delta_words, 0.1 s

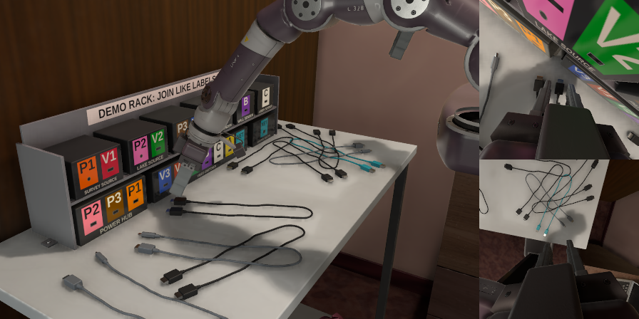R 416 196 1240, -29 96 5, 20 1 98, 30. L -132 443 934, -42 91 4, 8 -1 100, 32. Base. Camera 490, 0 38 93, 100 -1 0

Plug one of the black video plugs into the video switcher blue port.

R right 0 L right 2 down 3 away 1 tipaway 0 B500500500
